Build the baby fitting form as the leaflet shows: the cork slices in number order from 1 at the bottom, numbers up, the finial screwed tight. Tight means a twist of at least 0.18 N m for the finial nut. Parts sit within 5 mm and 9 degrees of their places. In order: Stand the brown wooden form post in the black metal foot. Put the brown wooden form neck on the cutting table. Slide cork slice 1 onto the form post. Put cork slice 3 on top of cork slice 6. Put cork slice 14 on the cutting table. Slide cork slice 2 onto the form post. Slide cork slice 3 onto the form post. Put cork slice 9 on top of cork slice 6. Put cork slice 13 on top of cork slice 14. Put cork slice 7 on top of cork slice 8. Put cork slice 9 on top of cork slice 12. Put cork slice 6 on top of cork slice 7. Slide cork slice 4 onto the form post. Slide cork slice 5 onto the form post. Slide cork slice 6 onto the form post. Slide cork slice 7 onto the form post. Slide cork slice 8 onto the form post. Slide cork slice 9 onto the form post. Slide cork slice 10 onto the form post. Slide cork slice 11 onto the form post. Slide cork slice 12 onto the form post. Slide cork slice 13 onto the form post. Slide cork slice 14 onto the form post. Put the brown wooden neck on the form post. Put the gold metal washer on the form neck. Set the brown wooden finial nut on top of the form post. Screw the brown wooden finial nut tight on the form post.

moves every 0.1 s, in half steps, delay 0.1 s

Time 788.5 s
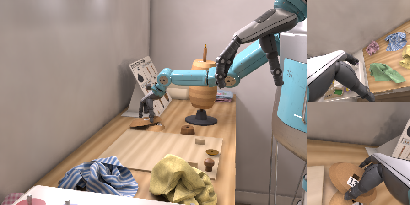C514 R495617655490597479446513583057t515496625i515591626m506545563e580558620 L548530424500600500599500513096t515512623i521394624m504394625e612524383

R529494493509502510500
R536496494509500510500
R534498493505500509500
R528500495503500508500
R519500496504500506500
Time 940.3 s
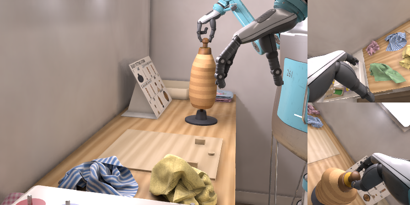C514 R562527681500600500400500493015t514526625i517568625m506544570e621526648 L547530424500600500599500513096t515512623i521394624m504394625e612524383

Rt502498499i498504500
Rt501496499i498506500
Rt498497500i501504500
Rt490499500i508501500
Rt483504500i516496500
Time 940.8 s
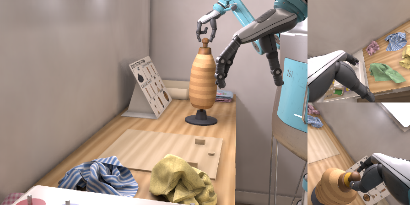C514 R562527681500600500400500493022t516522624i515574625m506544570e621526648 L547530424500600500599500513096t515512623i521394624m504394625e612524383

Rt482509500i518492500
Rt488510500i511491500
Rt498511500i502490499
Rt507513499i495488498
Rt510512499i493488497
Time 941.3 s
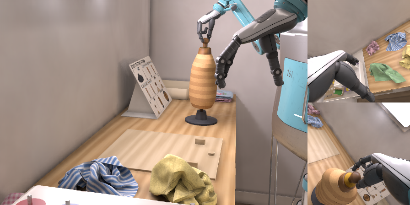C514 R562527681500600500400500493006t497533625i533563625m506544570e621526648 L547530424500600500599500513096t515512623i521394624m504394625e612524383

Rt510507500i494492498
Rt510506499
Rt511506499i493493497
Rt512506498i492493497
Rt513507498i491493497
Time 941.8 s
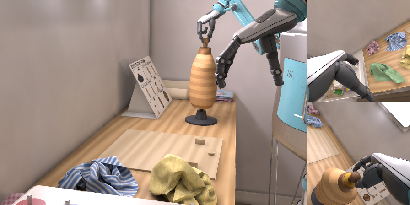C514 R562527681500600500400500493008t501531625i528564625m506544570e621526648 L547530424500600500599500513096t515512623i521394624m504394625e612524383

Rt514509497i492493497
Rt514511497i493492497
Rt512512496i494490497
Rt509513496
Rt503499499i497503500
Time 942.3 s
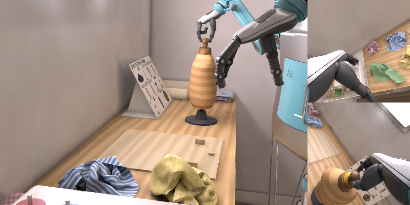C514 R562527681500600500400500493015t515526625i516568625m506544570e621526648 L547530424500600500599500513096t515512623i521394624m504394625e612524383

Rt501496499i499505500
Rt499496500i500506500
R500500500t493498500i506503500
Rt485502500i513498500
Rt481507500i518493500
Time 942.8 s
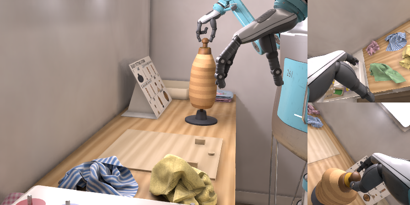C514 R562527681500600500400500493022t513522624i518574625m506544570e621526648 L547530424500600500599500513096t515512623i521394624m504394625e612524383

Rt485510500i514491500
Rt494510500i506491500
Rt504512499i497489498
Rt509513499i493488497
Rt511507500i494491498
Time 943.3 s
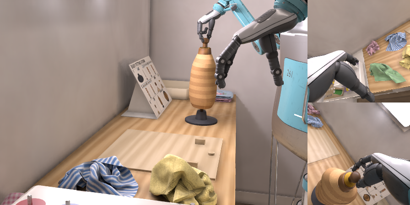C514 R562527681500600500400500493004t498534624i532562625m506544570e621526648 L547530424500600500599500513096t515512623i521394624m504394625e612524383

Ri494492498
Rt511505499i494493497
Rt511506498i492493497
Rt513507498i492493497
Rt513508497i491493497
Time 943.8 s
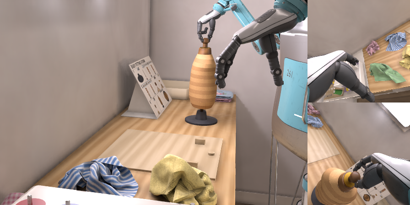C514 R562527681500600500400500493009t503530625i527565625m506544570e621526648 L547530424500600500599500513096t515512623i521394624m504394625e612524383

Rt513510497i492492497
Rt512511496i493490497
Rt510513496
Rt505500499i497502500
Rt502497500i498504500
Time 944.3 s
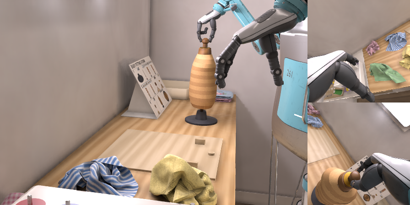C514 R562527681500600500400500493015t516526624i515568625m506544570e621526648 L547530424500600500599500513096t515512623i521394624m504394625e612524383

Rt501496500i499505500
Rt496497500i503504500
Rt488500500i510500500
Rt482505500i517495500
Rt482509500i517492500
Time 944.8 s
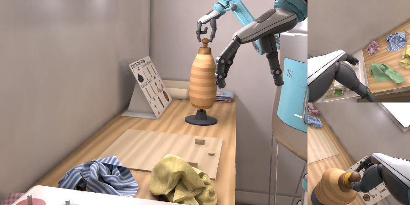C514 R562527681500600500400500493021t510523625i521573625m506544570e621526648 L547530424500600500599500513096t515512623i521394624m504394625e612524383

Rt490510500i510491500
Rt500511500i500490499
Rt508513499i494488497
Rt510512499i493488497
Rt510507500i494492498
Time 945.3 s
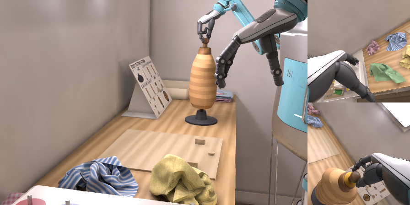C514 R562527681500600500400500493004t499535625i532562625m506544570e621526648 L547530424500600500599500513096t515512623i521394624m504394625e612524383

Rt510506499i493493497
Rt511505499i492493497
Rt512506498i492493497
Rt513508497i492493497
Rt514510497i492492497
